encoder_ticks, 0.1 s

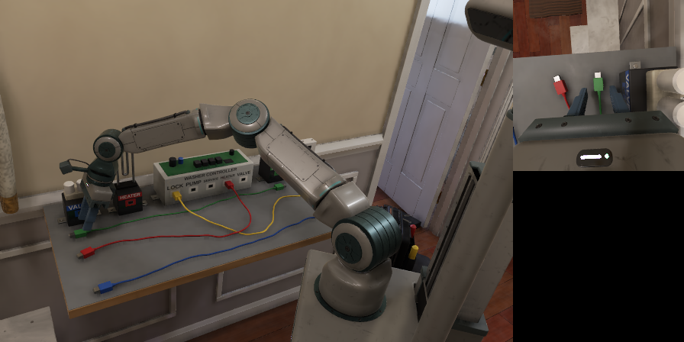R joints 37 68 58 68 -46 53 -29, 754 -56 45, 25 24 -94, 69 -73 0, 41. Torso joints 520. Base. Camera 186 769 779, 14 -85 -50, -97 -21 10
2469,2823,2710,2821,1530,2655,1716,41,520,0,0,2048

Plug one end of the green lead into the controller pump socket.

2448,2847,2694,2803,1524,2638,1718,41,520,0,0,2048
